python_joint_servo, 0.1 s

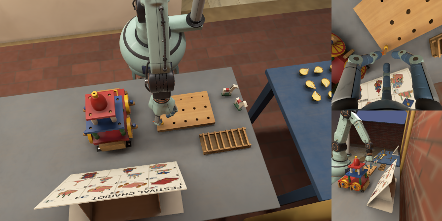R joints 3 14 126 0 32 -33, 359 -18 109, -1 0 -100, 87 50 -1, 27, tips 0 -22 146, 19 11 146, -19 11 146. Torso joints 261. Base. Camera 777 -63 968, -45 6 -89, 15 99 -1
arm.servo_j([0.047, 0.243, 2.202, 0.007, 0.555, -0.574])
arm.gripper.move(0.027)
arm.move_thumb(0.000, -0.022, 0.146)
arm.move_index(0.019, 0.011, 0.146)
arm.move_middle(-0.019, 0.011, 0.146)
torso.move(0.261)
base.move(0.000, 0.000, 0.000)

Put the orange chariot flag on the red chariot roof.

arm.servo_j([0.048, 0.250, 2.205, 0.015, 0.543, -0.581])
arm.gripper.move(0.028)
arm.move_index(0.018, 0.011, 0.146)
